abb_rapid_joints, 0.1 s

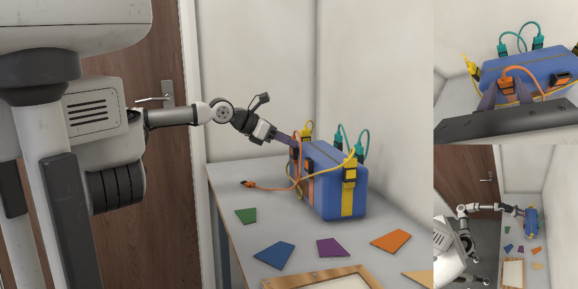R joints -79 92 88 113 86 30 1, 823 68 167, 73 -49 -48, -56 -83 1, 38. Torso joints 519. Base. Camera 1 -567 467, 62 73 -28, 75 -66 -6
MoveAbsJ [-79.4,92.2,87.8,112.7,85.8,29.7,0.6], vmax, fine, tool0;
g_MoveTo 37.7;
Set_torso [518.6];
Set_base [0.0,0.0,0.0];

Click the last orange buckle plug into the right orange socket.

MoveAbsJ [-81.3,92.2,86.5,113.7,83.9,30.8,2.2], vmax, fine, tool0;
Set_base [0.0,-0.1,0.0];
